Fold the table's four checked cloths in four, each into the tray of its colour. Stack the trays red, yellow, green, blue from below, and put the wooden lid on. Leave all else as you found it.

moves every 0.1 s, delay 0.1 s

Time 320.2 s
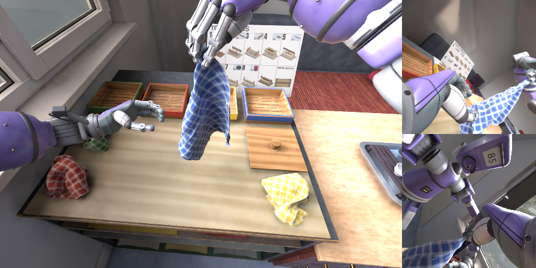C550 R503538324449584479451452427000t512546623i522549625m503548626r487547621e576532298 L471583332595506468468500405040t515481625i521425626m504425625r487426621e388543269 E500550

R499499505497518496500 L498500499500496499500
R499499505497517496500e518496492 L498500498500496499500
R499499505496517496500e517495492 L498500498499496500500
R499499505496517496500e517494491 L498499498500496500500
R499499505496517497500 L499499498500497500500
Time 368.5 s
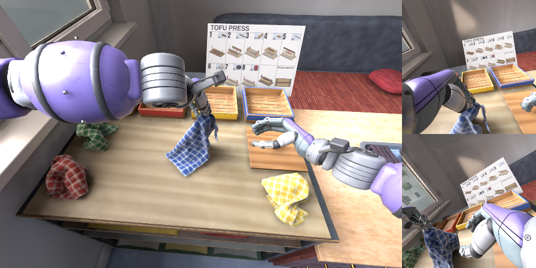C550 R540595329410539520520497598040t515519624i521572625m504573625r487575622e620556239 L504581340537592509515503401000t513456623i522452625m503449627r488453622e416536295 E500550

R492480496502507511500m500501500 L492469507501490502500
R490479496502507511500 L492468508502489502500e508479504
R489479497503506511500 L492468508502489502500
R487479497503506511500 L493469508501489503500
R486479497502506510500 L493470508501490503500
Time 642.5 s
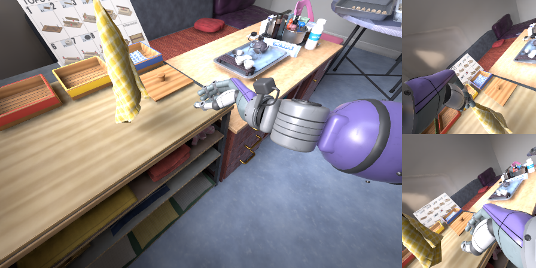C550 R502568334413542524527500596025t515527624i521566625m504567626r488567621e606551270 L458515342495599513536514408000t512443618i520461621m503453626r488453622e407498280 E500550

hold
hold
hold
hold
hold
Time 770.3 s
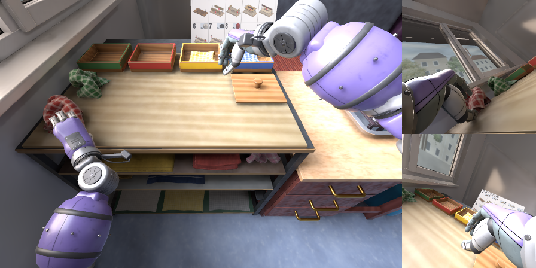C550 R518565368468592524481469593021t515529625i521565625m504564625r487565622e591552284 L406598341441547566531588465035t515478624i521428625m504428625r487428622e432605226 E500550

hold
Lt501502500
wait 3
L499499501t500502501
L498499502
L497499503501500500500
L497500503
L496500503
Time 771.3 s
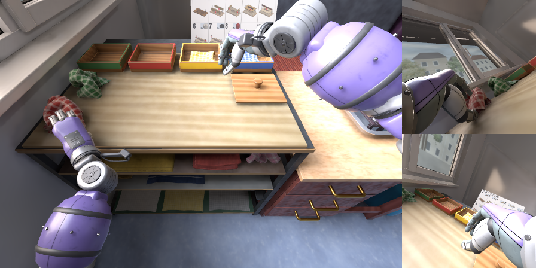C550 R518565368468592524481469593021t515529625i521565625m504564625r487565622e591552284 L406598341441547566531588465036t515479625i521428625m504428625r487428622e432605226 E500550

L496500504
L496500504
L496500503
L496499503t500500499
L497498503
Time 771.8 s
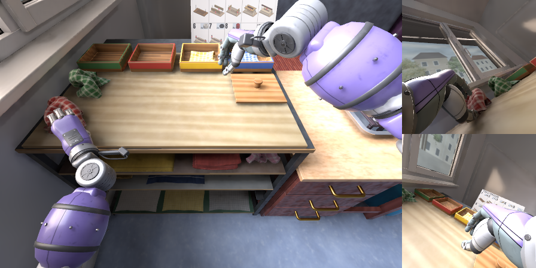C550 R518565368468592524481469593021t515529625i521565625m504564625r487565622e591552284 L404598343441547566531588465036t515479625i521428625m504428625r487428622e431604228 E500550

L497497503
L497496503t500499500
L497496503
L497496503
L497497503
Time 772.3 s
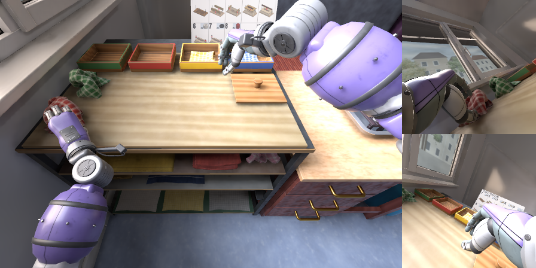C550 R518565368468592524481469593021t515529625i521565625m504564625r487565622e591552284 L402597345441547566532588465036t515479624i521428625m504428625r487428622e431604229 E500550

L497497503
L498497502
L499498502
L499499501
hold
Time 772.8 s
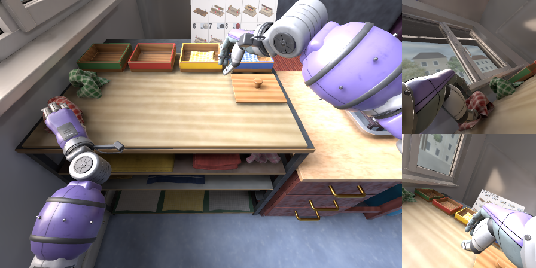C550 R518565368468592524481469593021t515529625i521565625m504564625r487565622e591552284 L401595346441547566531588465035t515478624i521428625m504428625r487428622e430604231 E500550

hold
hold
L503500497
L506500495
L508501492500500501500
L510501491t500502500i500498500m500498500r500498500
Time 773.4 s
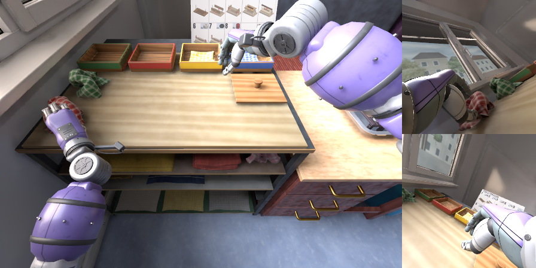C550 R518565368468592524481469593021t515529625i521565625m504564625r487565622e591552284 L402595345441547566532588465035t515478624i521428625m504428625r487428622e430604230 E500550

L510500491499500500500
L508499492497501498500r500498500
L506498494493501494500
L505498496489501490500
L504497497487501488500
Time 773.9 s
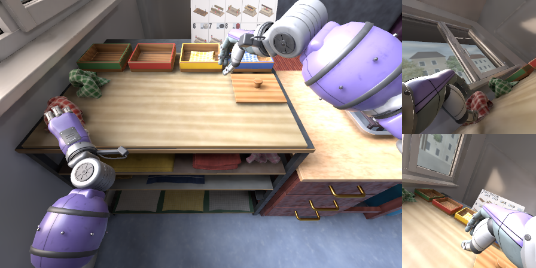C550 R518565368468592524481469593021t515529625i521565625m504564625r487565622e591552284 L406595341443552564534586461039t515480624i521426625m504426625r487425622e432605226 E500550

L503496497486502489500
L503495498486502489500
L503495499487502489500
L502497500489502490500
L500497501492502493500e490495512
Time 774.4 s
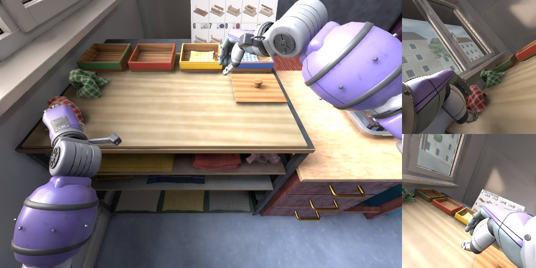C550 R518565368468592524481469593021t515529625i521565625m504564625r487565622e591552284 L408594339458576550548566441039t515480624i521426625m504426625r487425622e430603232 E500550

L500498501496501496500
hold
hold
hold
L498498502497498500500t500497500i500502500m500503500r500503500
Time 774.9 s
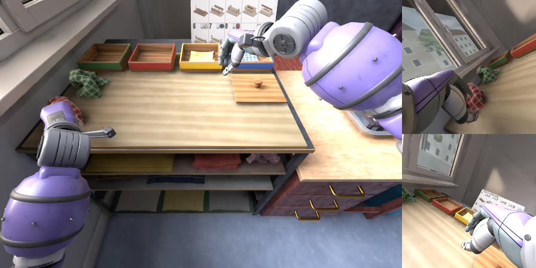C550 R518565368468592524481469593021t515529625i521565625m504564625r487565622e591552284 L409594339464582545551558436039t515480624i521426625m504426625r487425622e427602235 E500550

L496496505493496499500t500492500i500508500m500508500r500509500
L494495509489495498500t500496500i500502500m500501500r500506500
L492496511487494497500t501483496i499509498m500504499r500505500
L492497511486493497500t500498500i500503500m500503500r500503500
L492499511485493497500t500498500i500504500r500504500
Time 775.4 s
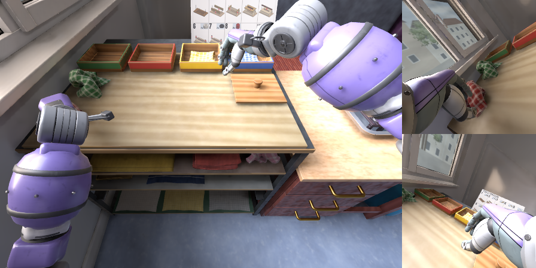C550 R518565368469592524481469593021t515529625i521565625m504564625r487565622e591552284 L406592342464589528558545432022t516469623i521433624m504430625r487433622e428600246 E500550

L492502510486493497500t499502502i500501501m500504501
L492505509488493497500t500498500i500502500m500501500
L494506507491495497500t502481494i500511497m500506498
L496505505493496498500t500499500i500501500m500501500
L498504502496498499500t501490497i500506499m500504499
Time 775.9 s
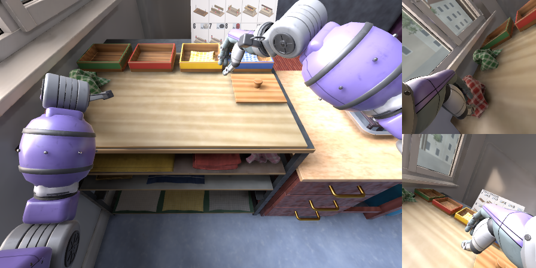C550 R518565368469592524481469593021t515529625i521565625m504564625r487565622e591552284 L403594346467594505567527431007t516461622i521440624m504437624r487436622e430594261 E500550

Lt499510503i500495502m500499501
hold
Li500496501
hold
L500502500
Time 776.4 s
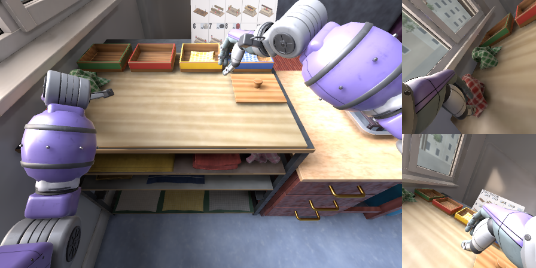C550 R518565368468592524481469593021t515529625i521565625m504564625r487565622e591552284 L402595346467594502568525431017t515469624i521437625m504437625r487436622e430593263 E500550

L500504500
L500506500
L500506500
L500506500
L500506500
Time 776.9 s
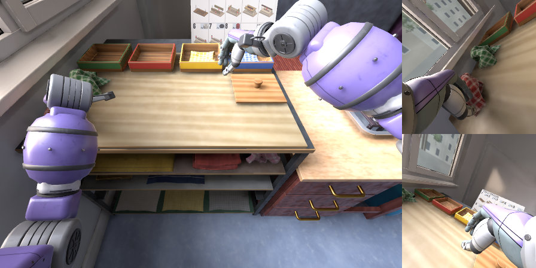C550 R518565368468592524481469593021t515529625i521565625m504564625r487565622e591552284 L402597346467594502568525431017t515469624i521437625m504437625r487436622e431594262 E500550

L500506500
L500505501
L500505501
L500506500
L500506500500501500500
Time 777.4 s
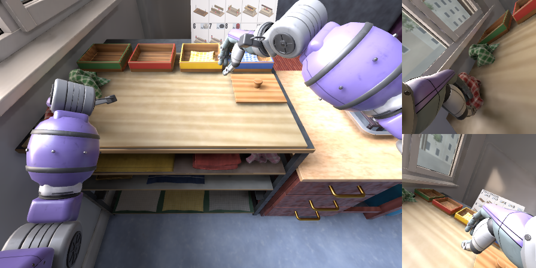C550 R518565368468592524481469593021t515529625i521565625m504564625r487565622e591552284 L402600346467594502568525431017t515469624i521437625m504437625r487436622e431594261 E500550

L500505500
L500504500
hold
L500500500
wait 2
L500501500
Lt500498500i500503500m500503500r500503500
Lt500496500i500505500m500505500r500505500
Li500505500r500505500
